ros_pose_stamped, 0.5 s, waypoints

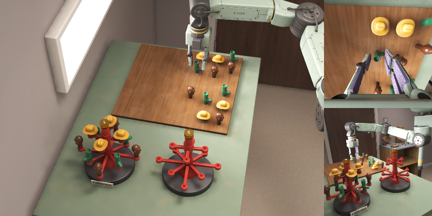R 731 -211 60, 0 0 -100, -99 -15 0, 36. Base. Camera 300 1208 1320, 26 -65 -71, -93 -36 -2
pose: {position: {x: 0.7314, y: -0.2115, z: 0.0602}, orientation: {x: 0.758, y: -0.652, z: 0.001, w: 0.001}}
gripper: {position: 0.0363}
base: {forward: 0.0000, left: 0.0000, turn_left: 0.000}

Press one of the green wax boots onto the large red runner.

pose: {position: {x: 0.7315, y: -0.2116, z: 0.0587}, orientation: {x: 0.758, y: -0.652, z: 0.001, w: 0.000}}
gripper: {position: 0.0003}
base: {forward: -0.0001, left: -0.0001, turn_left: 0.000}
